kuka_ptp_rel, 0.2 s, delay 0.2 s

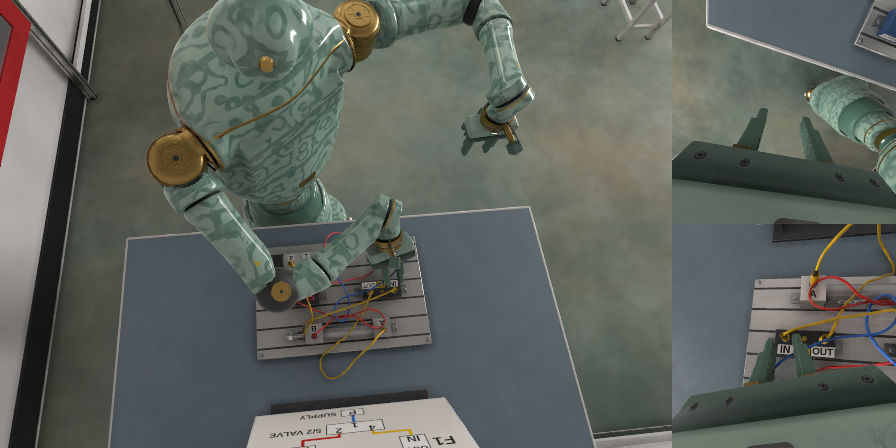R joints 76 9 -92 97 79 -126 155, 501 -24 901, 53 -24 -81, -41 -91 -1, 24. L joints 88 70 -76 116 129 -118 -130, 420 342 1019, 1 0 -100, -58 -81 0, 46. Torso joints 330. Base. Camera 535 -291 1904, -23 25 -94, 70 72 2

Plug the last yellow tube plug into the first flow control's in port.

R: PTP_REL {A1 7.18, A2 3.10, A3 0.77, A4 4.08, A5 8.82, A6 -1.85, A7 1.75}
R: GRIP(45.5)
